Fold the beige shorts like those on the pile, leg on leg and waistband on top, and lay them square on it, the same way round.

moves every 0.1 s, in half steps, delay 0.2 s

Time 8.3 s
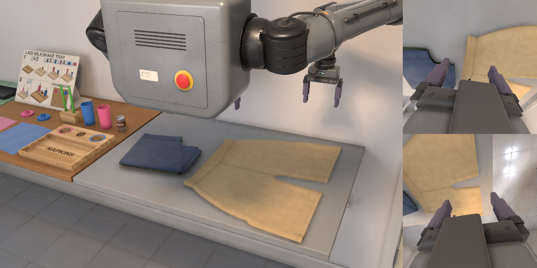C528 R597645575500600500589500454094e620551510 L518676645500600500589500454094e465633572

hold
R496504490 L496500490
R488508477 L491500478
R488508477 L488502477
R495504489
Le507500496
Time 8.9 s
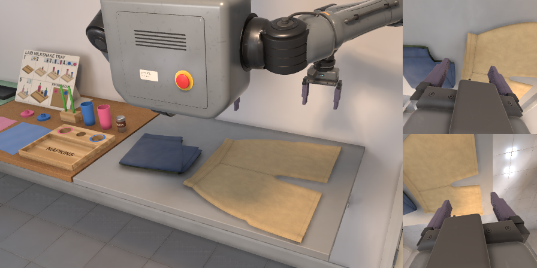C528 R595646572500600500589500454094e621551509 L516676642500600500589500454094e464634570

R496502493500500500495 L499500494500500500495
R488508474 L489502471
R480516456500500500496 L481502455500500500497
R475522445 L476504447e486526452
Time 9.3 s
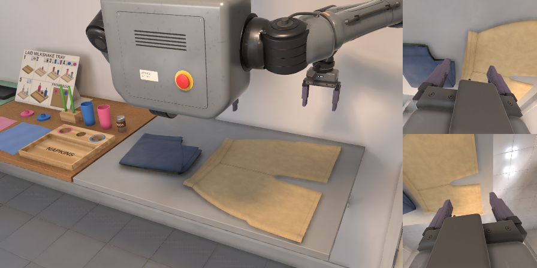C528 R594647569500600500589500454089e622552507 L515676639500600500589500454089e463637566

R472526444500500500496 L475506445500500500496e488524446
R472530440 L473508442e485524443
R470532436498500501496 L471510438498500501496e483522440
R468534435 L471512435e482520438
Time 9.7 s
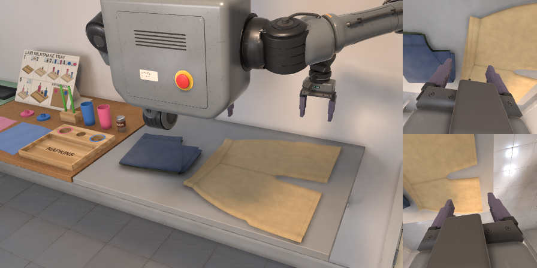C528 R589652558500600500589500454081e624554502 L510677628500600501589500454082e460641558

R468538435500500500496 L471514435500500500496
R467544433e508520479 L470516436
R467546433500500500495 L468518435498500501496
R468546435 L471518435
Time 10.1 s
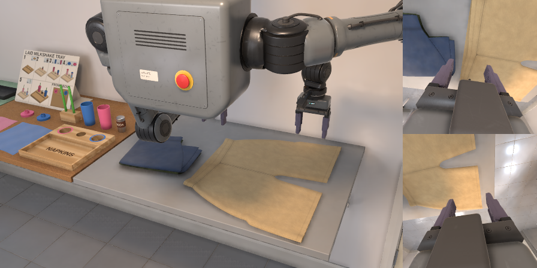C528 R581661542500600500589500454073e627560495 L503680612500600501589500454074e453646540

R467550433500500500496 L471520435500500500496
R470550436e505552473 L471522438
R471552438500500500497e504560469 L472524440500500500496
R472552440e500560469 L474524440
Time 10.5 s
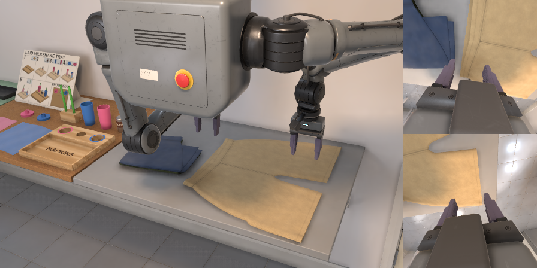C528 R574671529500600500589500454064e627566492 L497683599500600501589500454066e447648530

R474552443500500500497 L474526443498500501497
R473552446 L474526448
R475554449500500500497e494544475 L476528451499500498497
R477554453e494544471 L478534454
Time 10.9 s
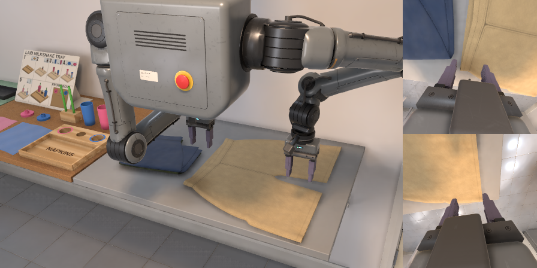C528 R568683516500600500589500454058e627578486 L491689586500600500589500454059e438649519

R480554456e491542470 L481538458500500500497
R481554462 L484542463
R481552467501500502496 L484542467
R485546472e491530475 L486540471
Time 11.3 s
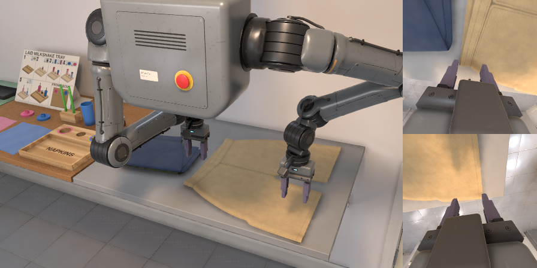C528 R563695505500600500589499454055e626588481 L486697577500600500589500454053e427647511

R488540474500500500500e490530473 L488536474500500500497
R491536478 L491530478
R493526485 L492522484
R497514492 L497512492
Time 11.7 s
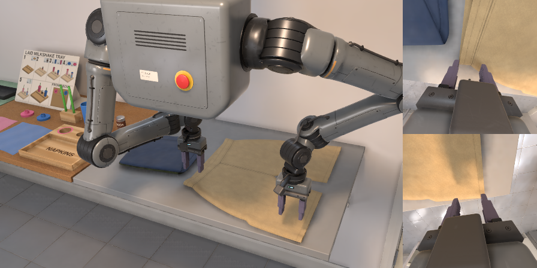C528 R560706499500600500589500454051e623596475 L483706570500600500589500454050e416645511

hold
L501500502
hold
R497500499 L500502500
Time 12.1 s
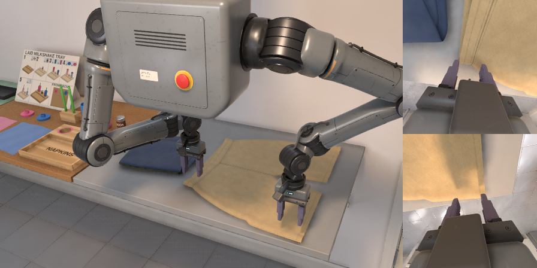C528 R560708498500600500589500454051e623597475 L483708569500600500589500454050e415644511

R498506497 L500506500
R499514494 L499512498
R497518492 L498518497
R497520492 L499522498
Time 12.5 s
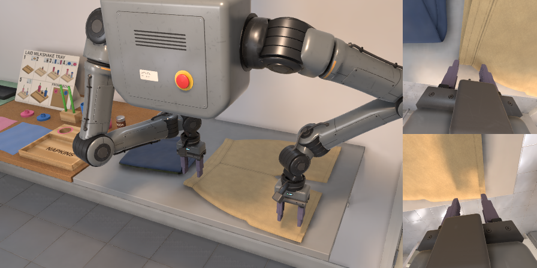C528 R559709497500600500589500454051e623597474 L483709569500600500589500454050e415644512

R499522494 L499524498
R499524494 L501524497
R498526497 L501526497
R499526498 L500524500
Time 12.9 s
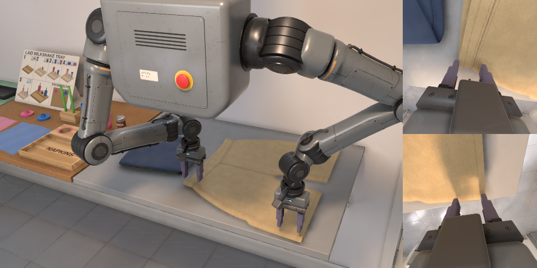C528 R559714495500600500589500454051e621600474 L483714568500600500589500454050e413645515

R500522500 L498522501
R500520500 L500520500
R500518500 L502518499
R500512500e497504511 L500512500
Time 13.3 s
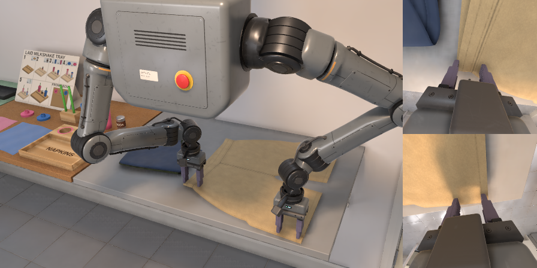C528 R559719495500600500589500454051e620602475 L482719568500600500589500454050e412645517

R500506500500500500497
L500504500
hold
R500502500500500500496
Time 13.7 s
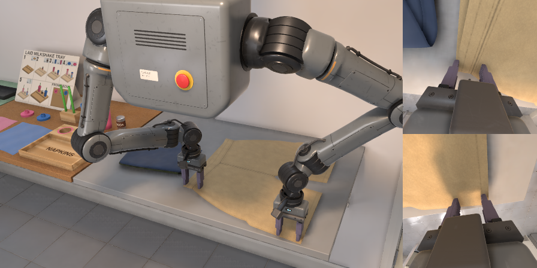C528 R559721495500600500589500454051e620604477 L483721568500600500589500454050e411645518

hold
R502502499500500500503
hold
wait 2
R500502500500500500494 L500504500499500498490
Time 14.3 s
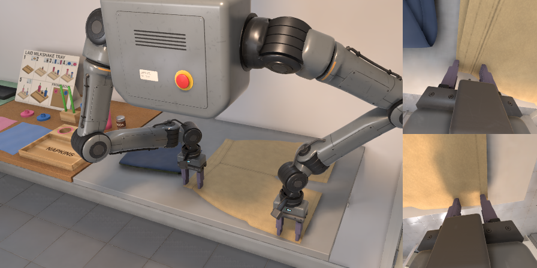C528 R559721495500600500589500454047e620604477 L483721568500600500589500454050e411645518

R500502500500500500490 L500504500499500498490
R502502499500500500490 L500504500500500500490
R502502499500500500490
L500504500500500500495
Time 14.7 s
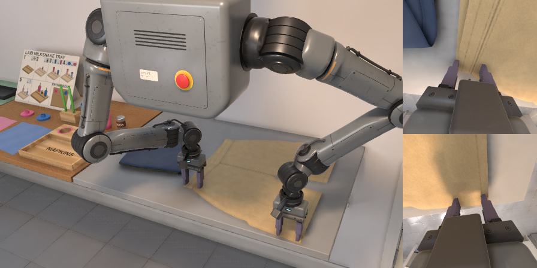C528 R559721495500600500589500454050e620604477 L483721568500600500589500454050e412645518

L499504498499500498504
hold
L499504498500500500500
R500502500498500501503
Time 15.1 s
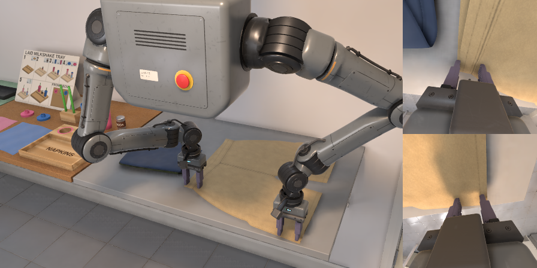C528 R559721495500600500589500454041e620604477 L483720568500600500589500454044e412645518

hold
hold
hold
hold
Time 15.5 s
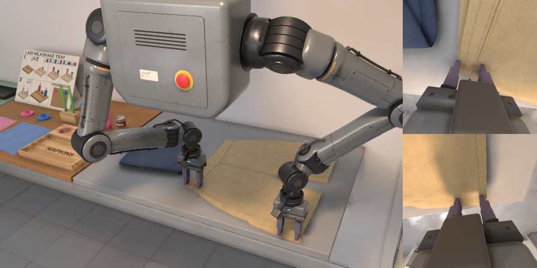C528 R559721495500600499589500454043e620604477 L483721568500600500589500454044e411645518

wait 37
R500502500500500500492 L499504498500500500490
L501504497500500500490
R496502500500500500490 L502504496498500501490
R494502501 L504504495
R495502503 L507504496
R497504502500500500490 L506504494499500498490
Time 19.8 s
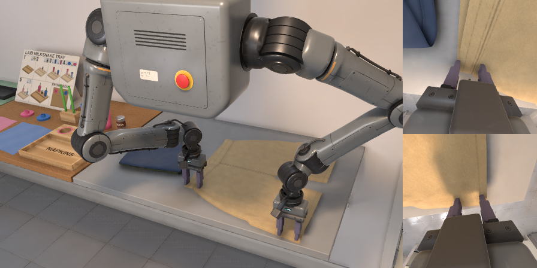C528 R558721496500600500589500454043e619604477 L483721568499600500589501454044e411645519

R494502501500500500490 L506504494499500498490
R494502501500500500494 L506504494500502500490
R492504503500500500490 L506504494500502500490
R494502501 L504504495500500500490
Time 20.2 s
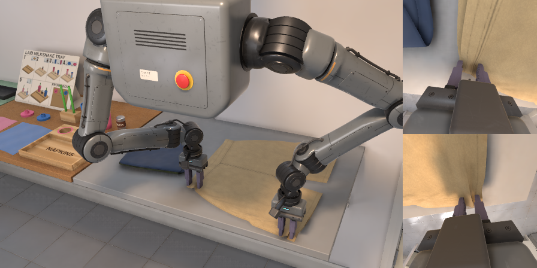C528 R557721496500600500589500454019e619605478 L485720567500600500589500454025e412645519

R494502501500500500493 L504506495500500500490
R494504501500500500493 L504506495498500501492
R494502501 L506506494498500501495
R494502501 L506506494
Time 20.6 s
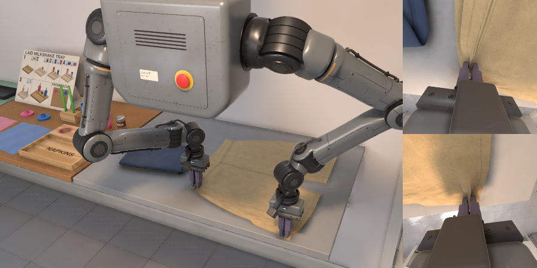C528 R556721497501600500589500454006e618606479 L486720567500600500589500454007e412645520

R494504501
R496502500 L501506494
R497502499
L501506497500500500490
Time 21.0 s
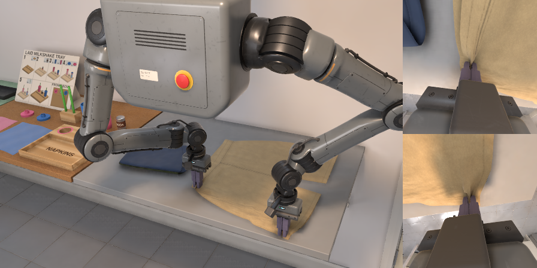C528 R555721498501600500589499454005e618607480 L487720566500600500589500454005e413645520

hold
hold
R501492502 L501498497
R502480503 L503490501
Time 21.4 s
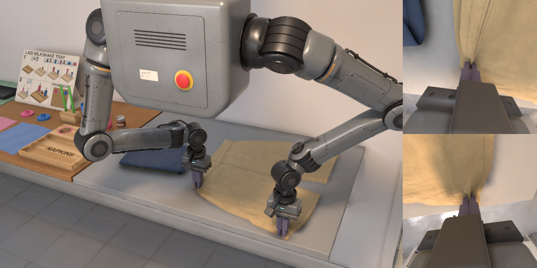C528 R554721498501600500589499454005e618607480 L487720566500600501589501454004e412645521

R506470506 L503484505
R506466510 L504478507
R507462512e511478503 L503476508
R509458514e512476504 L503474508
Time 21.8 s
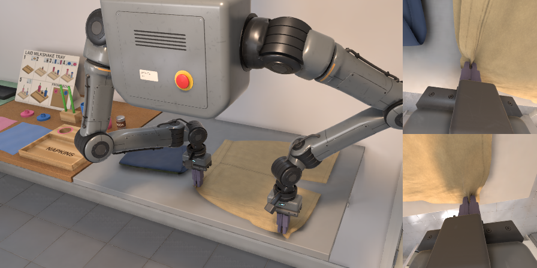C528 R555716499501600500589500454005e619604479 L488718567500600500589500454004e414646519

R511454517e511478503 L506472510
R512452519e512476504 L505472511
R512450523e513474509 L506470513
R514448526e513474509 L505470516
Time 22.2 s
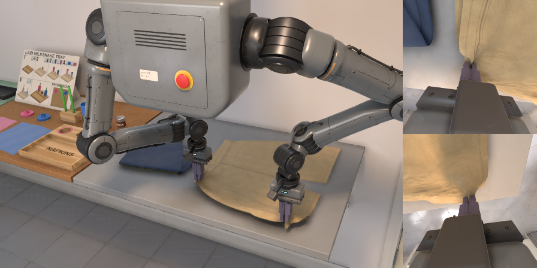C528 R557707501500600500589500454005e621600479 L489713568500600500589500454004e416646517

R516446530e511472514 L505468516
R519444533e513468518 L507470515
R522444538 L508470516
R523446540 L507470519
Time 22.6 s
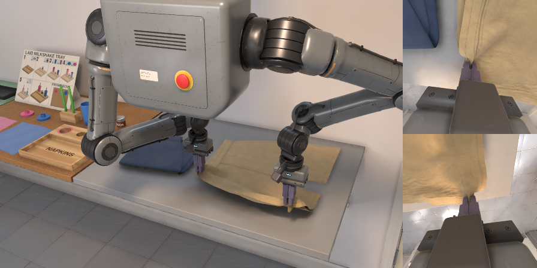C528 R560695507500600500589500454005e624594481 L490706571500600500589500454004e420646515

R523446540 L507470519
R521446541 L509472518
R521448541 L510474520
R522452543 L508474521e533502503
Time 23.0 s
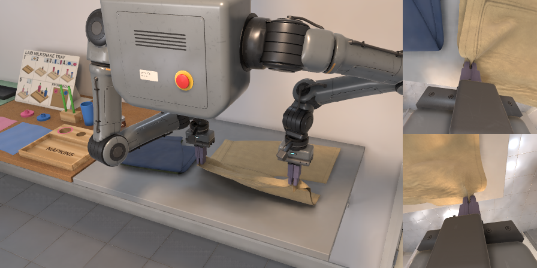C528 R565683516500600500589500454005e626587484 L491699575500600500589500454004e425647515

R522454543 L508474521e533502503
R522456543e504458518 L510476520e526502507
R521458541e504446521 L509478518e521504511
R523460540e502444522 L509480518e519502512
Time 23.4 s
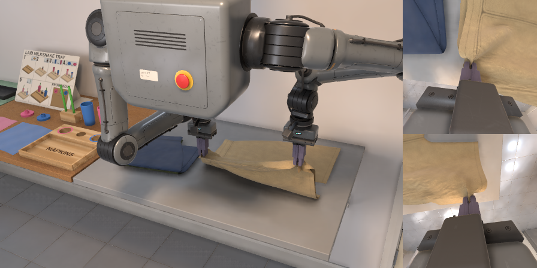C528 R570672525500600500589500454005e627580487 L494693580500600500589500454004e432648516

R522464538e501456516 L509482518e519502512
R519466538e500462514 L509484518e519502512
R517470534e499462513 L508484516e516502511
R516474530e497470511 L506486513e514500510
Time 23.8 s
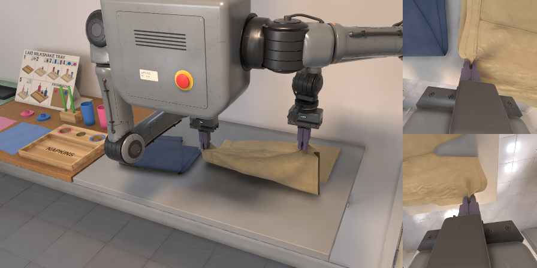C528 R575662535500600500589500454005e627567493 L496688584500600500589500454004e438648519

R514480526e499482506 L506490513e511500510
R511482521e498488504 L505492511e508500509
R507490512500500500500 Le505502504
hold
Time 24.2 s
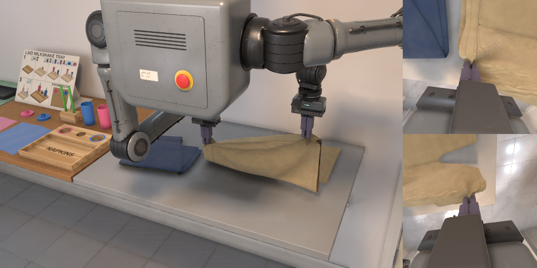C528 R578657542500600500589500454005e627562495 L497685587500600500589500454004e441648521

hold
R500498500
hold
hold
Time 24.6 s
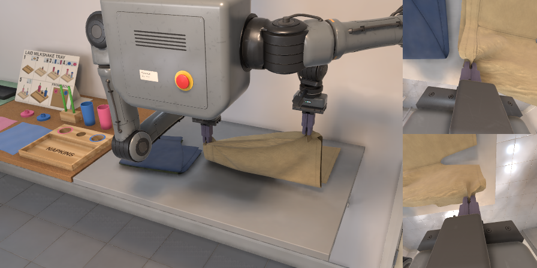C528 R579656543500600500589500454005e627562494 L498685587500600500589500454004e441649521

hold
hold
hold
hold
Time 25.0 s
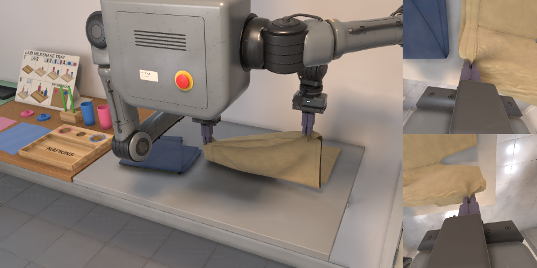C528 R579656543500600500589500454005e627562495 L498685587500600500589500454004e441649521

hold
hold
hold
hold
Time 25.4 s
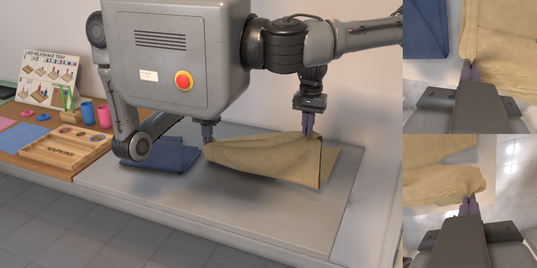C528 R579656543500600500589500454005e627562495 L498685587500600500589500454004e441649521

hold
hold
hold
hold
hold
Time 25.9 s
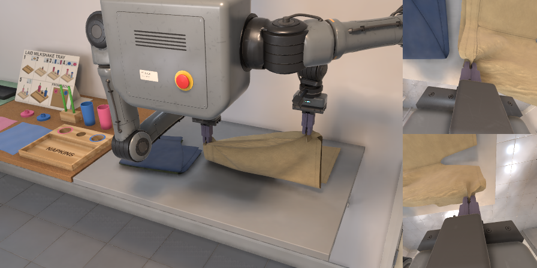C528 R579656543500600500589500454005e627562495 L498685587500600500589500454004e441649521

hold
hold
B505500500
B516500500
B531500500
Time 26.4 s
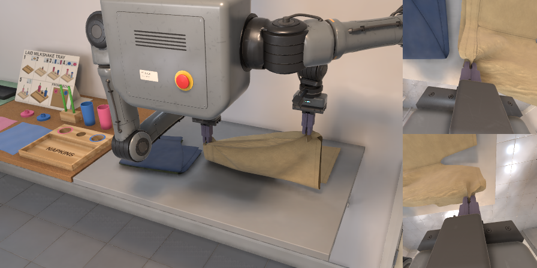C528 R579656543500600500589500454005e627562495 L498685587500600500589500454004e441649521

B545500500
B554500500
B556500500
B552500500
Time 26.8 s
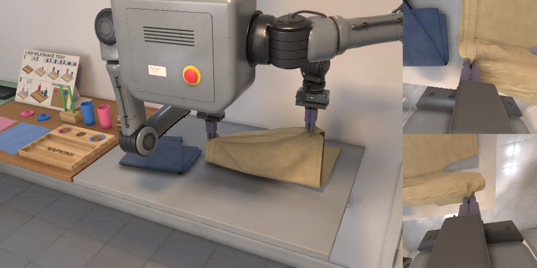C528 R586656556500600500589500454005e636562511 L505685601500600500589500454004e449649538

B545500500
B533500500
B517500500
hold
